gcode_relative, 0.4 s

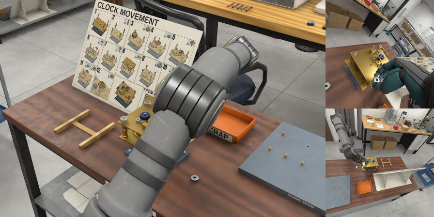R 506 152 128, 1 -1 -100, -24 97 -1, 11, tips 12 27 104, 20 51 105, 6 50 105. Base. Camera -143 -296 702, 63 52 -57, 63 -78 -1

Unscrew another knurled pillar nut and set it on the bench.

G91 G1 X37.5 Y-3.8 Z-28.4 A-0.1 B-0.1 C-14.0 S0.0
M100 (thumb) 0.6 -0.6 0.1
M100 (index) 0.0 0.5 0.2
M100 (middle) 0.1 0.1 0.9
